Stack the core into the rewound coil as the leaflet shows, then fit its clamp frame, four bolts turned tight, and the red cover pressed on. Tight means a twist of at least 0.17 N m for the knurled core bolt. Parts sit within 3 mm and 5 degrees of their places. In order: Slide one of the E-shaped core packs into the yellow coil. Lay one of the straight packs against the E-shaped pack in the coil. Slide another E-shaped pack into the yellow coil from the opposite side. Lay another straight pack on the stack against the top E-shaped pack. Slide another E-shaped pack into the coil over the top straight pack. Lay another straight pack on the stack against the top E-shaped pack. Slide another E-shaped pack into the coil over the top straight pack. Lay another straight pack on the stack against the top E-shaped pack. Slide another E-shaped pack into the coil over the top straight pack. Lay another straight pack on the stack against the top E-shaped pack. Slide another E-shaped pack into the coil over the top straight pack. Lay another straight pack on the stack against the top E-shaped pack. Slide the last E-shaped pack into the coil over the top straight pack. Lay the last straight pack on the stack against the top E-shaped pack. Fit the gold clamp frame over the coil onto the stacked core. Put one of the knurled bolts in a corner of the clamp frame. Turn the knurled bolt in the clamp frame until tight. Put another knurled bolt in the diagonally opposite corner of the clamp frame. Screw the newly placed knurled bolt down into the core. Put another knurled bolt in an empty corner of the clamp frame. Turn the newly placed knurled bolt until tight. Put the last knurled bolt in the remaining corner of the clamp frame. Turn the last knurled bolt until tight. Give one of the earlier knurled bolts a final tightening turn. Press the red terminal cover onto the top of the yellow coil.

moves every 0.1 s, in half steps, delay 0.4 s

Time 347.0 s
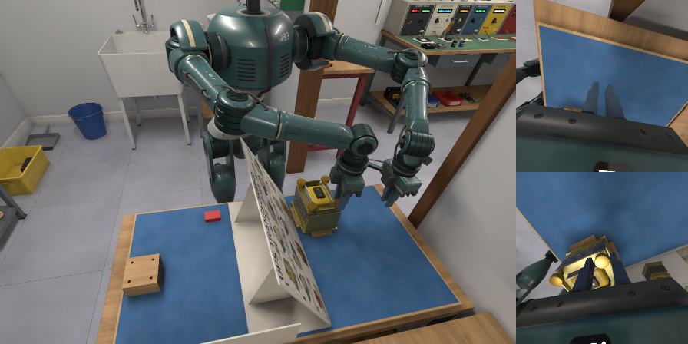C542 R564642380500600499521499402031e490575386 L605648388501600501521501402013e619570458

R500500500500378500500
R500500500500378500500
R500500500500380500500
R500500500500380500500
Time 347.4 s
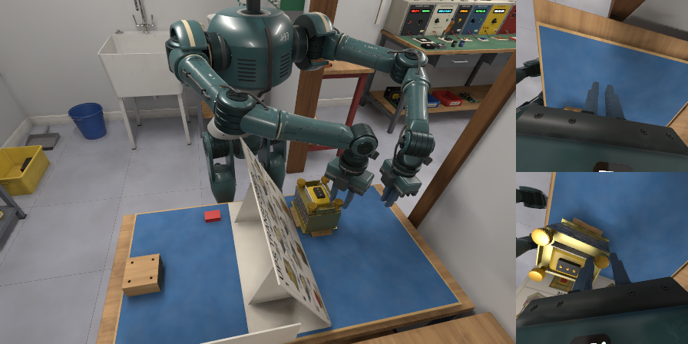C542 R564642381500600499589500454031e490574386 L605648388501600501521501402013e619570458

R500500500500382500500
R500500500500380500500
R500500500500388500481
R499500498500430500500
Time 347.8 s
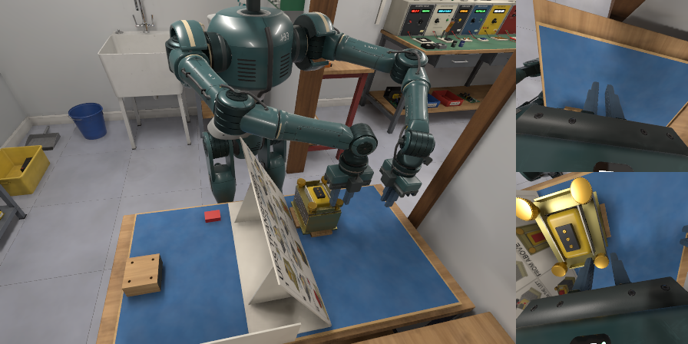C542 R564642381500600499591500541031e490574386 L605648388501600501521501402013e619570458

R499500498500486500500
R500500500500548500500
R500500500500596500500
R500500500500616500500
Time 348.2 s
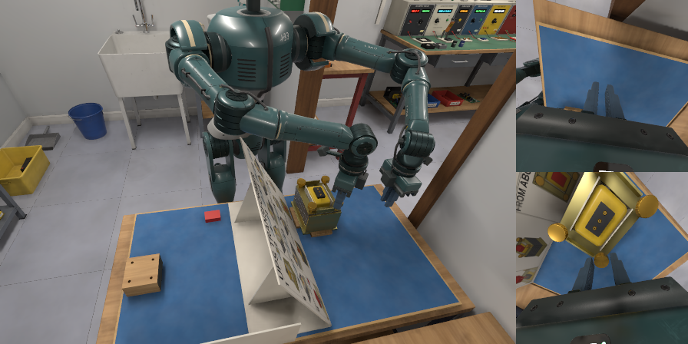C542 R564642380500600499532501595025e490574386 L605648388501600501521501402013e619570458

R500500500501620502500
R500500500501618502500
R500500500500618500500
R500500500500620500500
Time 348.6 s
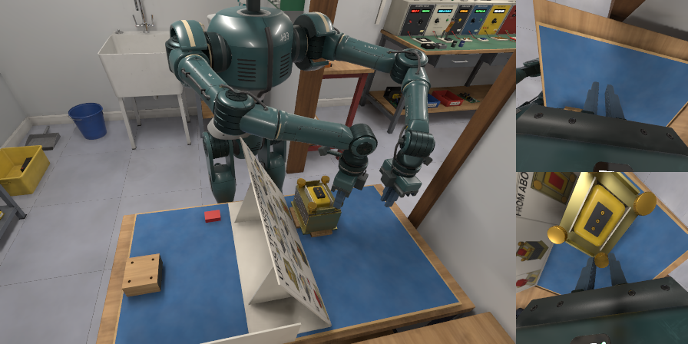C542 R564642380500600499569501572024e490574386 L605648388501600501521501402013e619570458

R501500502500620500500
R501500502500620500500
R501500502500620500500
R501500502500620500500
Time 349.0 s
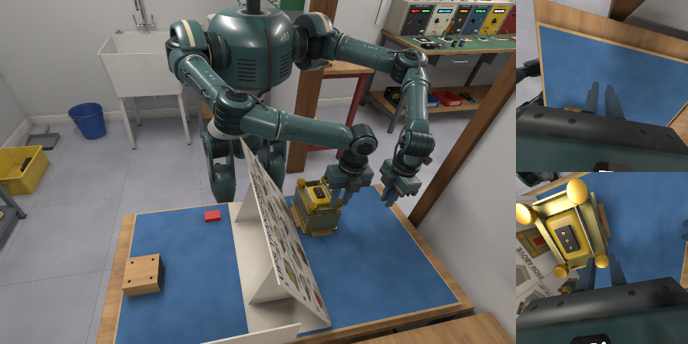C542 R564642380500600499598500481024e490575386 L605648388501600501521501402013e619570458

R500500500500620500500
R500500500500620500500
R500500500500622500500
R500500500500622500500
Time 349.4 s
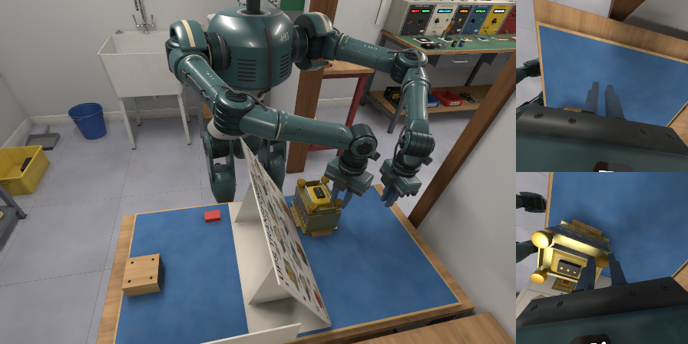C542 R564642380500600499556499417024e490575386 L605648388501600501521501402013e619570458

R500500500500622500500
R500500500500622500500
R500500500500622500500
R500498500500622500500
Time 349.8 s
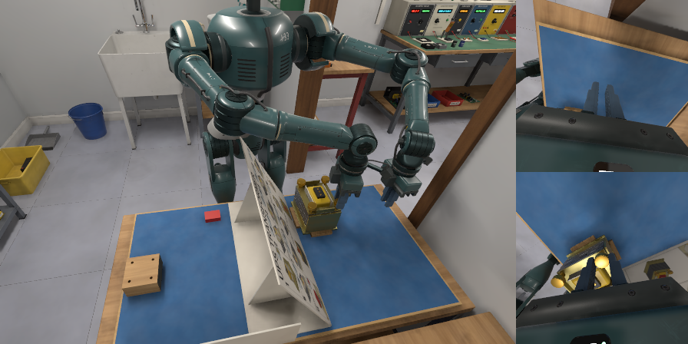C542 R564642380500600499472499404024e490575386 L605648388501600501521501402013e619570458

R500498500500624500500
R500500500500622500500
R500500500500624500500
R500500500500622500500
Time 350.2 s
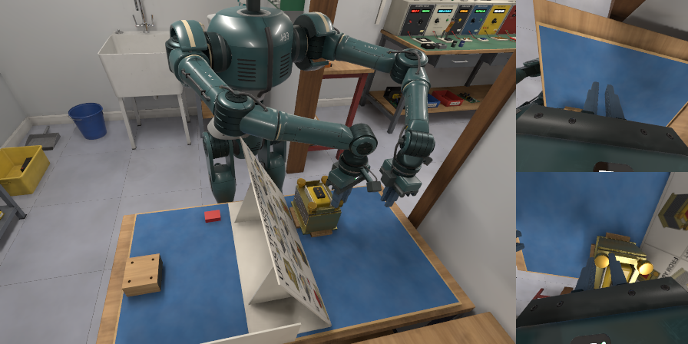C542 R564642381500600499408499461025e490575386 L605648388501600501521501402013e619571458

R499500498500622500500
R499500498500624500500
R500500500500614500500e503494501
R500500500500574500500
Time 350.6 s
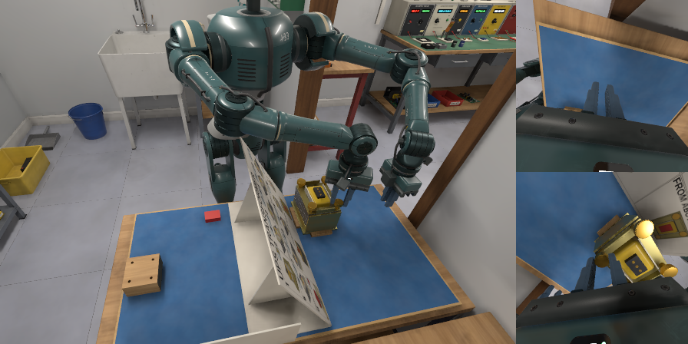C542 R564642381500600499412500547024e490576386 L605648388501600501521501402013e619570458

hold
hold
hold
R500500500500502500510
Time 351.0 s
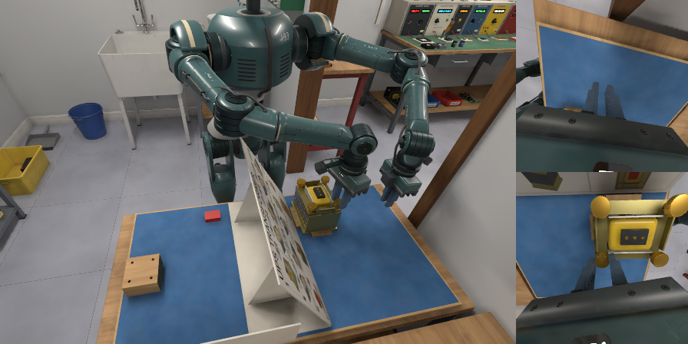C542 R564642380500600499474501597024e490575386 L605648388501600501521501402013e619570458

hold
hold
hold
hold
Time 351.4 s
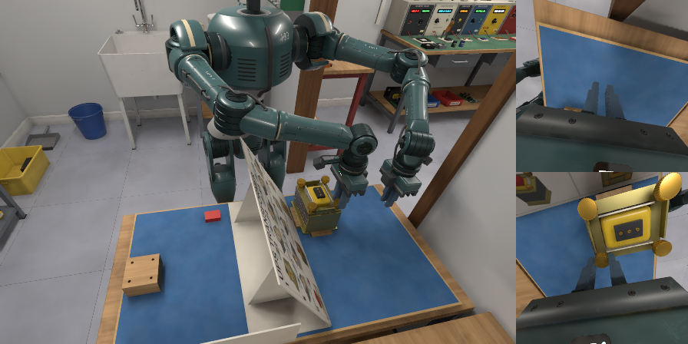C542 R564642380500600499479501598024e490575386 L605648388501600501521501402013e619570458

hold
R500482500500486500500
R500466500500470500500
R496468500500460500500
R490482499500454500500
R482492495500438500500
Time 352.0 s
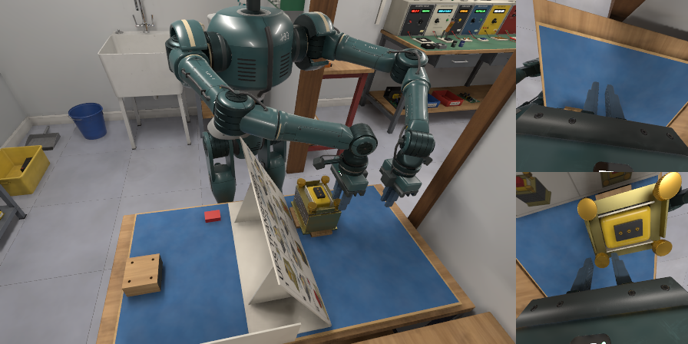C542 R564640380500600499476501597034e490574386 L605648388501600501521501402013e619570458

R477498493500422500500
R472500494500416500500
R471500495500412500500
R472500494500410500500
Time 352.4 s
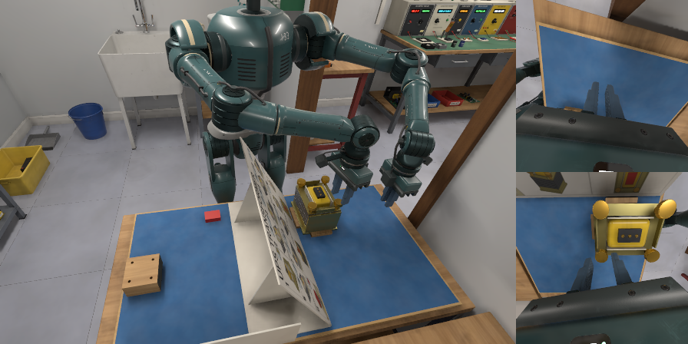C542 R562636380500600499443501582034e487572384 L605648388501600501521501402013e619570458

R472500494500410500500
R472500494498408501500
R472500494498410501500
R472500494501410502500
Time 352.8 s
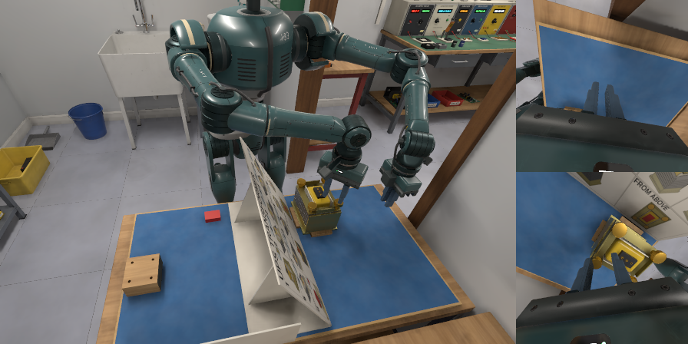C542 R557635379500600499408501539034e481571381 L605648388501600501521501402013e619570458

R472500494501412502500
R472500494500418500500
R477502493500428500500
R483508496500448500500
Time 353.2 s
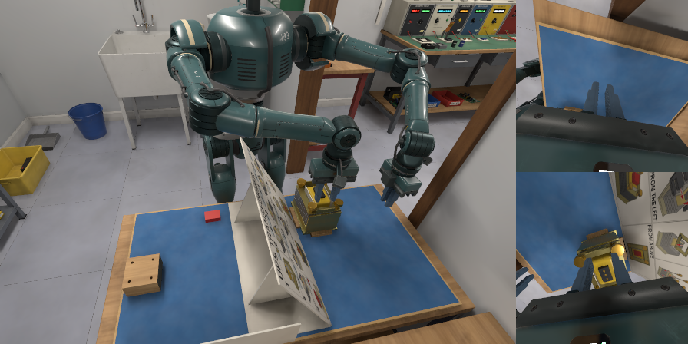C542 R551636378500600499404500472034e475571379 L605648388501600501521501402013e619570458

R490518499500468500500
R497526499500486500500
R500530500500496500500
R500522500
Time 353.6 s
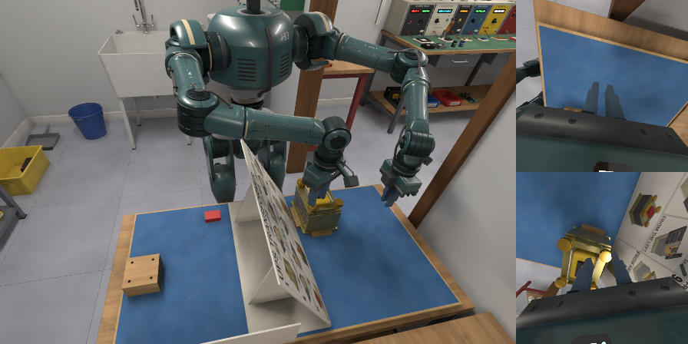C542 R545636376500600499437499423034e470571377 L605648388501600501521501402013e619570458

hold
hold
hold
R500500500500500500478
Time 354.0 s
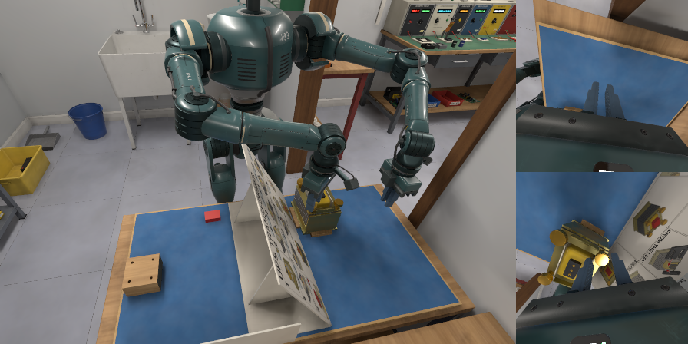C542 R545641376500600499442499418034e470574377 L605648388501600501521501402013e619570458

hold
hold
hold
hold
hold
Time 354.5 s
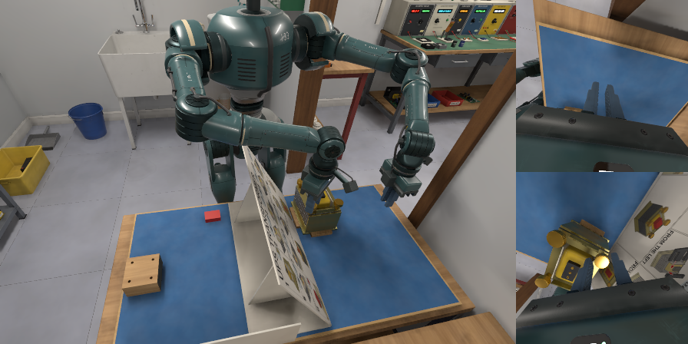C542 R545642376500600499442499419027e470574377 L605648388501600501521501402013e619570458

R500500500500528500500
R500500500500574500500
R500500500500608500500
R500500500500620500500
R500500500500622500500
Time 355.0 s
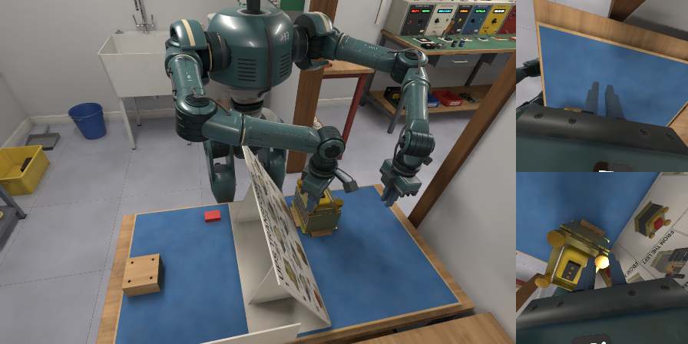C542 R545642376500600499440499420024e470574377 L605648388501600501521501402013e619570458

R500500500500624500500
R500500500500624500500e500498500
R500500500500624500500
R501500502500622500500
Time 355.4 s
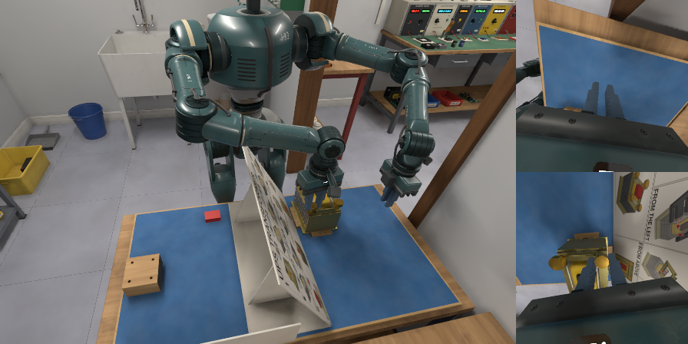C542 R545642376500600499400500494024e470575377 L605648388501600501521501402013e619570458

R503500501500624500500
R502500499500598500500
R499500498499548498500
R499500498499514498500
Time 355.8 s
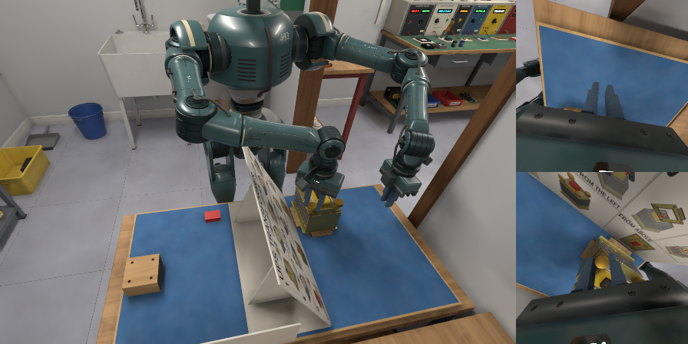C542 R545642376499600499433500575024e470575377 L605648388501600501521501402013e619570458

hold
hold
R499500498500502500510
hold
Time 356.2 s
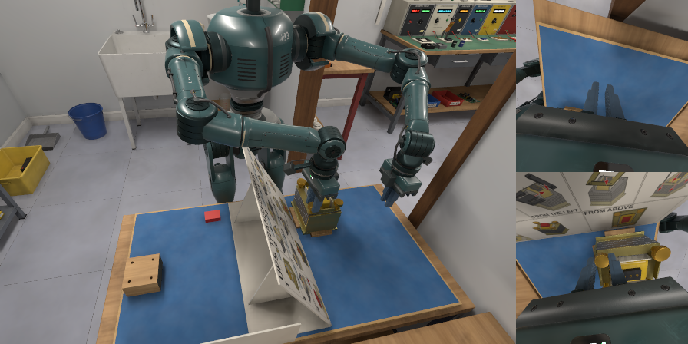C542 R545642377500600499471501596024e470575377 L605648388501600501521501402013e619570458

hold
hold
hold
hold
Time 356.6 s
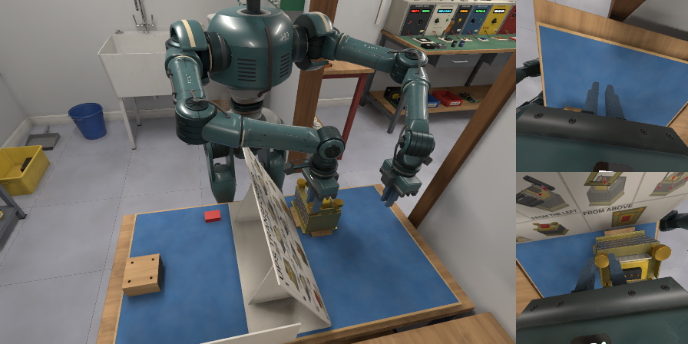C542 R545642376500600499472501596033e470575377 L605648388501600501521501402013e619570458

R500474500
R496446500500500500507
R478422500
R460406500
R448396500
R445388499
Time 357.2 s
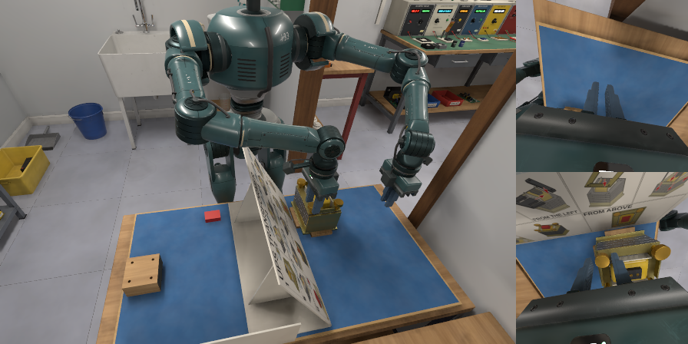C542 R545638376500600499472501596034e469573377 L605648388501600501521501402013e619570458

R441386500
R432390501
R417406503e425452505
R403426507e409446513
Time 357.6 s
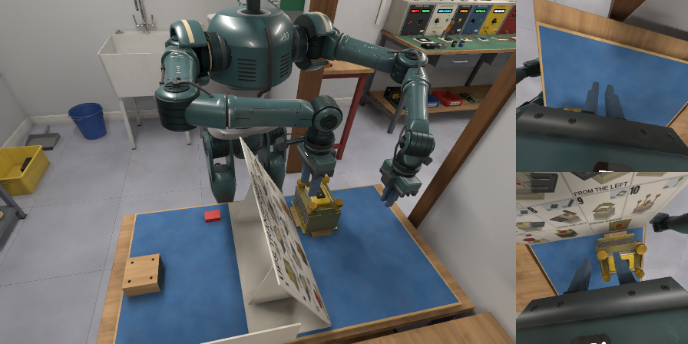C542 R536617376500600499472501596041e459562375 L605648388500600501521501402013e619570458

R388454510500502500500e392460521
R378476514500504500500e380472531
R372494515501504502500e377492538
R373506517e379512544
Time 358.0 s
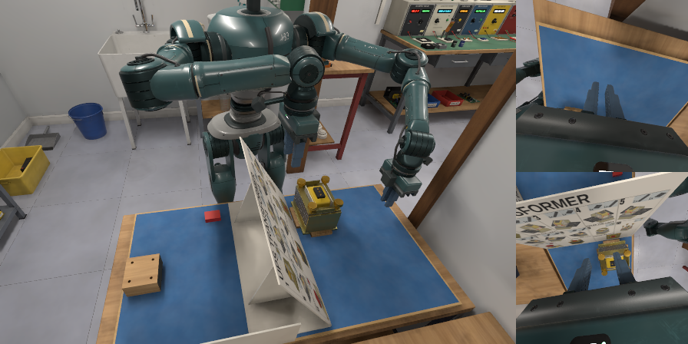C542 R520595376500600499472501596041e442551376 L605648388500600501521501402013e619570458

R391526515501502502500
R409546513501504502500
R432572512
R454594510501502502500
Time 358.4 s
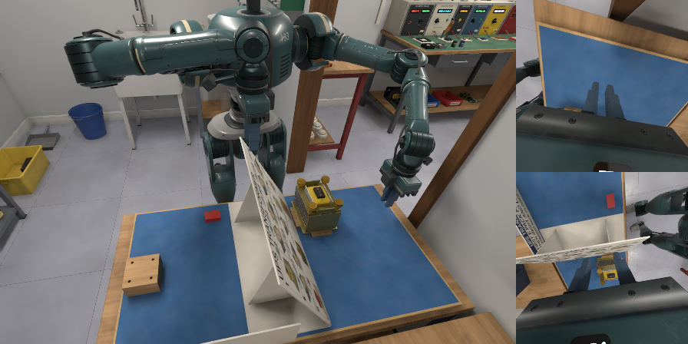C542 R493591379500600498475502597041e416549384 L605648388500600501521501402013e619570458

R474612507
R487624506
R493628507500502500500
R493628507
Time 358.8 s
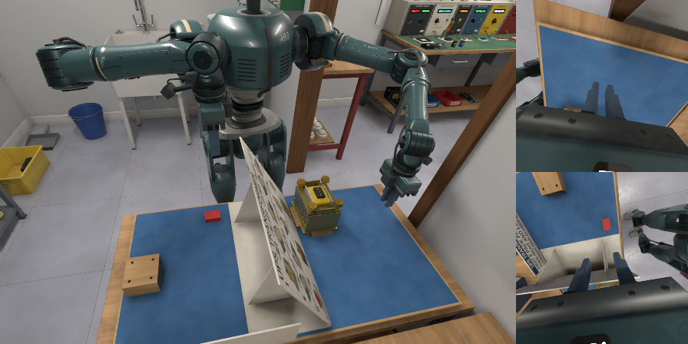C542 R476602382500600499476501597041e400558392 L605648388500600501521501402013e619570458

R493630507
R494626506
R494610506498502501500e517532489
R497588507
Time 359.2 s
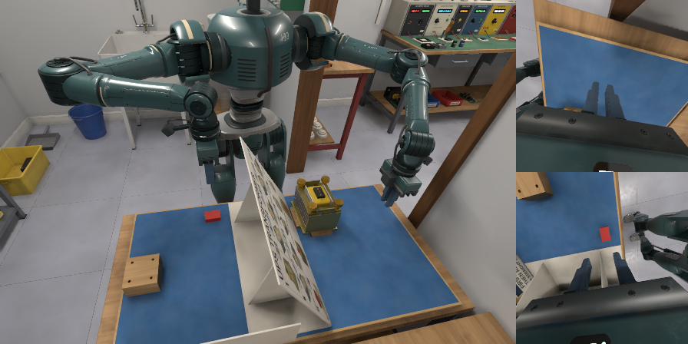C542 R473633384500600499477501597041e398567393 L605648388501600501521501402013e619570458

R498556504
R497530502
R499512498
hold
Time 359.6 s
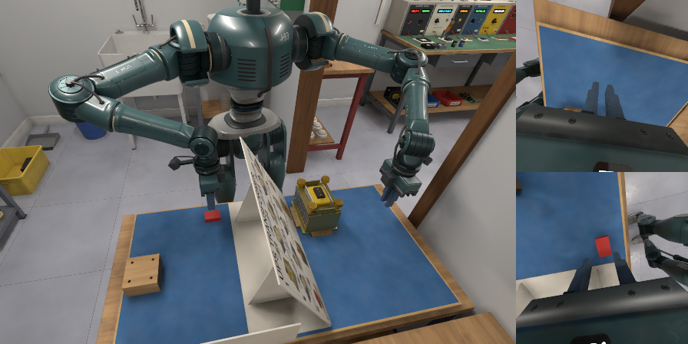C542 R472654386499600499478501598041e401575391 L605648388501600501521501402013e619570458

hold
hold
hold
R502510503
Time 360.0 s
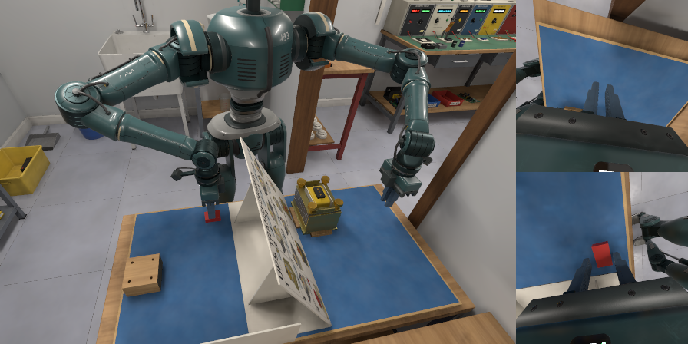C542 R471661386500600499478501598041e402576391 L605648388501600501521501402013e619570458

R505520504500498500500
R504526502
R503528501
R500524500
R500516500
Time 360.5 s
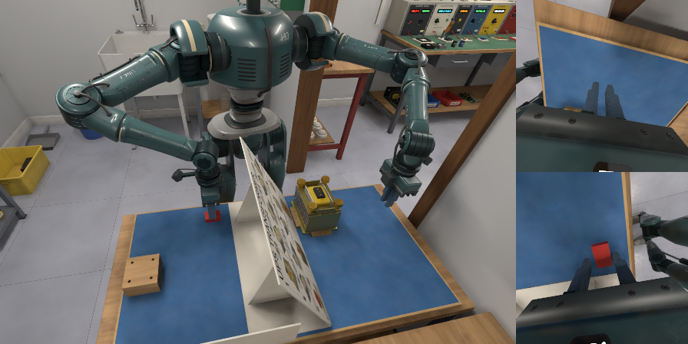C542 R472663386500600499477501597041e403577390 L605648388501600501521501402013e619570458

hold
hold
R500500500500500500474
hold
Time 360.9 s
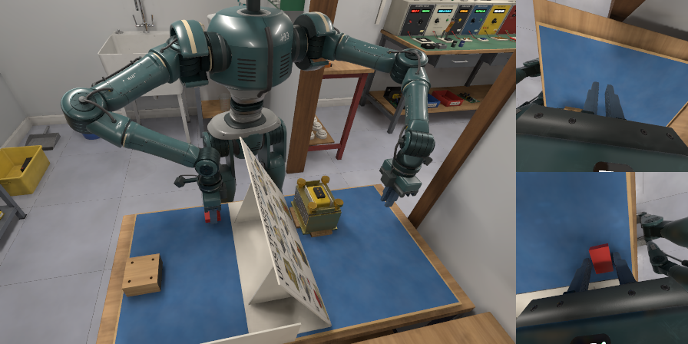C542 R472668386500600499477501597041e404579389 L605648388501600501521501402013e619570458

hold
hold
hold
hold
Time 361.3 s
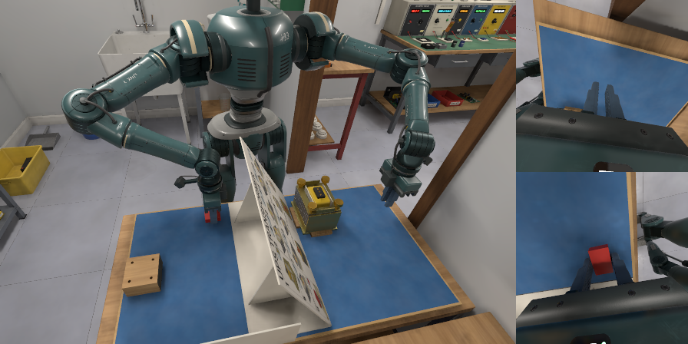C542 R472668387500600499477501597031e404580389 L605648388501600501521501402013e619570458

R500472500
R500442500500498500500
R504408500500492500500e483460506
R507384500502484499500e484454508
R509374499502480499500e487456509
R509370499501480502500e490458504
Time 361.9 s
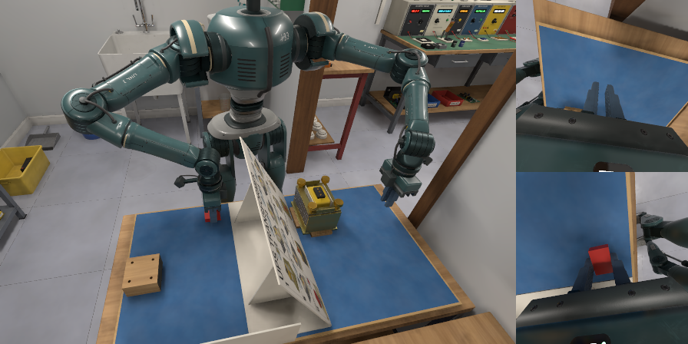C542 R472664387500600499477501597031e403577390 L605648388501600501521501402013e619570458

R509368499501480502500e499456503
R510372501500480500500
R510370501500478500500
R513370501501476502500
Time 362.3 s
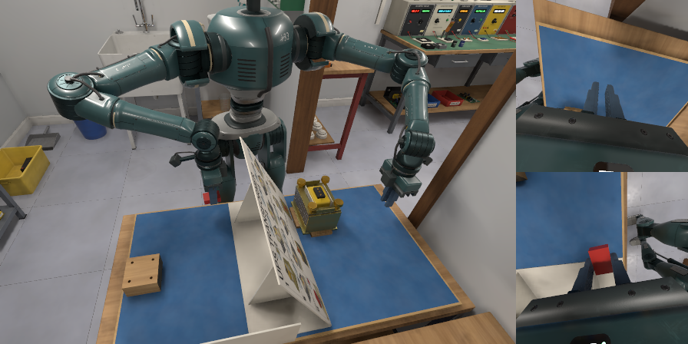C542 R474635386500600499464501593031e399568392 L605648388501600501521501402013e619570458

R524384501503472501500
R540398503502466499500
R563422505500456500500e566454465
R584446506500448500500e587458459
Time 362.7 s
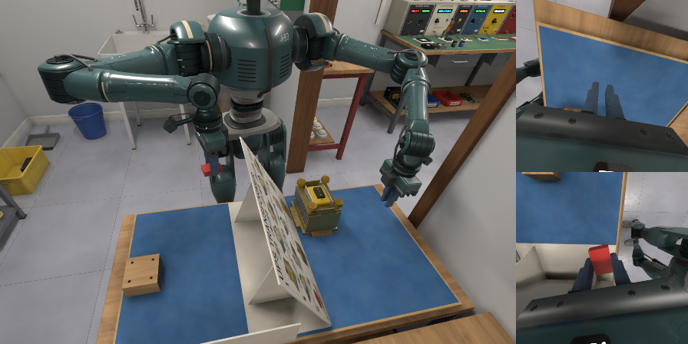C542 R475611386500600498452501588031e401559392 L605648388501600501521501402013e619571458

R607472508500440500500e607468456
R622494512500432500500e621480459
R625516513500434500500e625494465
R623536511499440498500e621508475
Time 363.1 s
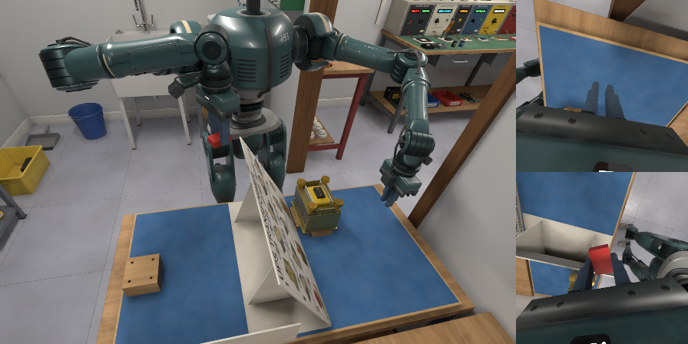C542 R486592387500600499429501571031e414550384 L605648388501600501521501402013e619570458

R612560512499448498500
R602580511499458498500
R591592509501468497500
R584602508501472497500
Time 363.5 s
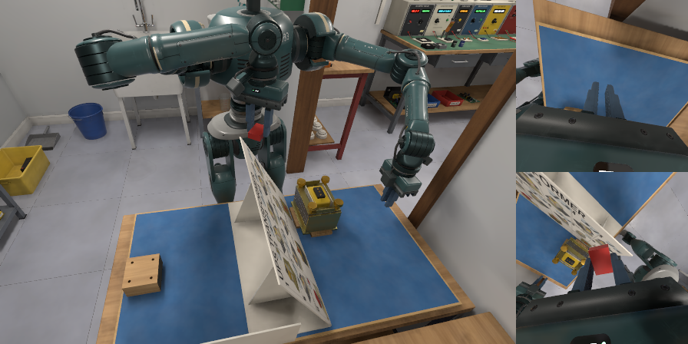C542 R511592389499600499405499530031e441548377 L605648388501600501521501402013e619570458

R578606507499474498500
R575604507499476498500
R568590506499480498500
R555574505499484498500
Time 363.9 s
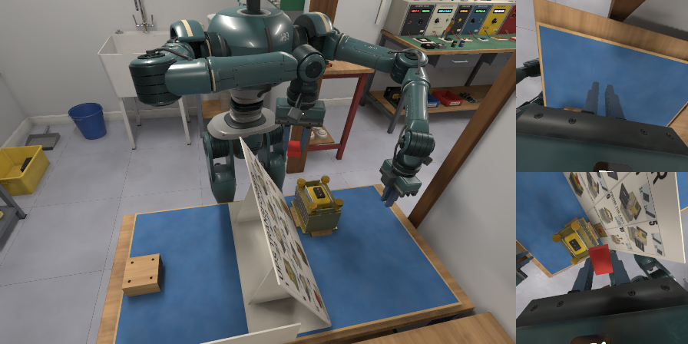C542 R532609392499600500400499500031e461557376 L605648388501600501521501402013e619570458

R534548502499490498500
R517528501500494500500
R507510500
hold
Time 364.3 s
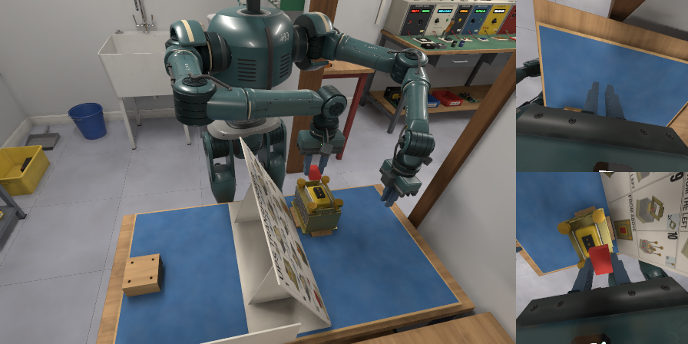C542 R548629394499600499401499483031e475567379 L605648388501600501521501402013e619570458

hold
hold
hold
hold
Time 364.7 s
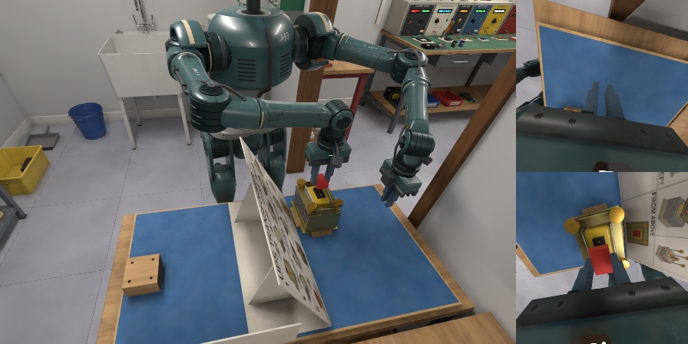C542 R551634394500600499402499479031e478569380 L605648388501600501521501402013e619570458

hold
R502514492489500498500
R503524486480500494500
R501524490482500495500
R500518496489500498500
R499514498
R501510497
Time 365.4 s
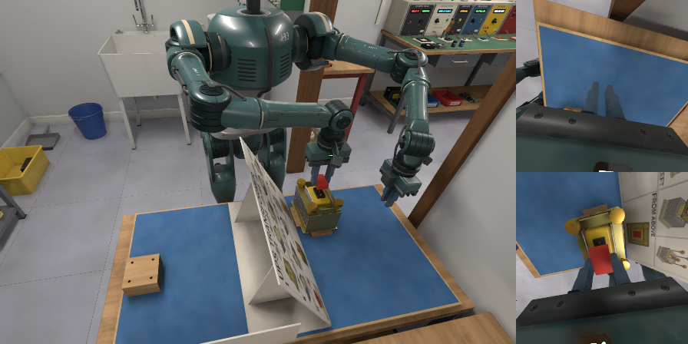C542 R552636393501600494402500479031e478569380 L605648388501600501521501402013e619570458

R501506494
R500502493503500501500
R501502494511500502500
R501506497517500504500
